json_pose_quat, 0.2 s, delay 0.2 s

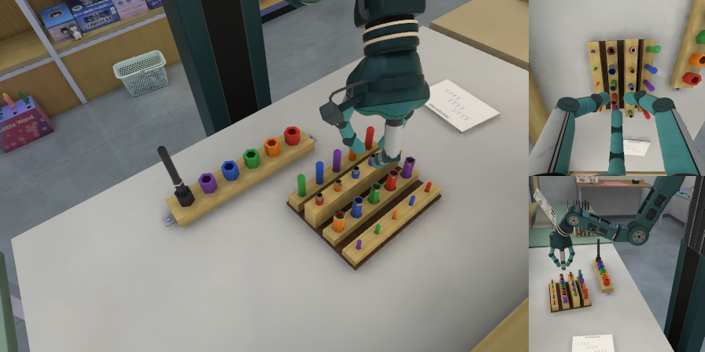R 531 -103 161, -1 0 -100, -85 53 0, 25, tips 0 -21 152, 18 11 153, -18 11 152. Camera 746 -411 546, -56 31 -77, 59 80 -11
{"arm": {"position": [0.531, -0.103, 0.161], "rotation": [0.004, 0.487, -0.873, 0.000], "gripper": 0.025, "thumb": [0.000, -0.021, 0.152], "index": [0.018, 0.011, 0.153], "middle": [-0.018, 0.011, 0.152]}}

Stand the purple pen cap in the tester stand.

{"arm": {"position": [0.538, -0.026, 0.113], "rotation": [0.002, 0.534, -0.845, 0.002], "gripper": 0.026, "middle": [-0.018, 0.011, 0.153]}}
